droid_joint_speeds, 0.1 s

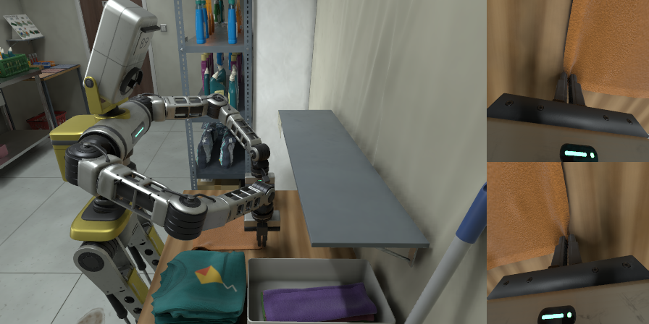R joints 75 27 -95 80 -97 69 -37, 495 -96 847, 1 14 -99, 100 0 2, 5. L joints 86 29 -112 82 -86 61 -38, 492 130 848, 1 -11 -99, -100 0 -1, 5. Torso joints 443. Base. Camera 462 -931 1559, -3 89 -45, 100 3 -1

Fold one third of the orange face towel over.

[0.00, 0.02, 0.00, 0.03, -0.01, 0.00, 0.02, 0.94, 0.00, 0.00, 0.00, 0.00, 0.00, 0.00, 0.00, 0.94, 0.000, 0.000, 0.000, 0.00]
